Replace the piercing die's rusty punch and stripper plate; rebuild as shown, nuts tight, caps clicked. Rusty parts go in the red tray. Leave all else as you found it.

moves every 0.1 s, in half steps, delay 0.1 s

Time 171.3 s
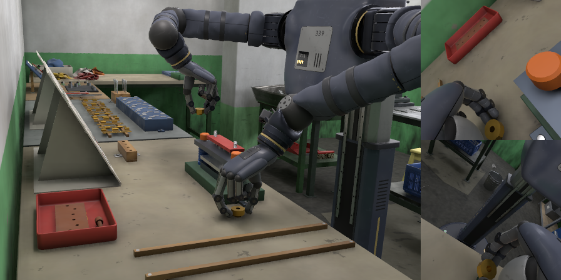C514 R499552551500600504594498534019t515529624i524563626m506563625r490543556l478542551e474494616 L521587463501600500596500528029t515475624i524430625m507432625r490460566l478461560e602502427

R541490404494500502500e505498409 Lt500496500i500504500m500505500
R537494416494500499500e509502421 Lt500496500i500504500m500505500
R529502429494500499500e511506434 Lt500501500i500504500m500499500
R518520456e508512455 Li500504500
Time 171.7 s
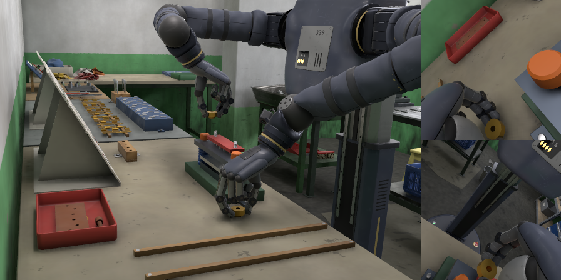C514 R507550530500600501594499535019t515529624i524563626m506563625r490543556l478542551e474493596 L521587463500600500596500528022t515473625i524435625m507436626r490460566l478461560e602502427

R509532482 L498500501t500494499i500501500m500504499r500500499l501500499
R503524493 L500500500t501486497i499503499m499507498r500500497l501500497
L501496502t501487497i499502499
L501482502t501488497i499504499r500500497l501500497
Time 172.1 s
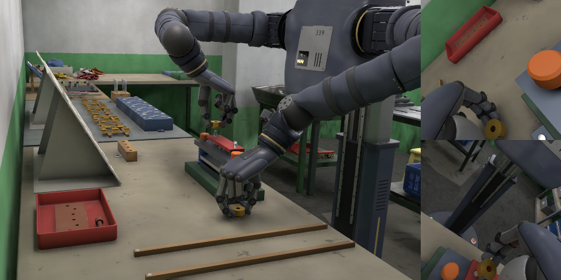C514 R509555526500600500594500535019t515529624i524563626m506563625r490543556l478542551e476496589 L521587463501600500596499528020t515471625i524435625m506437625r490460565l479461558e602502427

L500462500t501488496i499506498m500507497r500500497l501500497
L498438508t500488497r500500497
R501500502 L499418520500498500500t500489497r500500497l500500498e510464500
L499412534t500487497r500500497l500500498e498462501
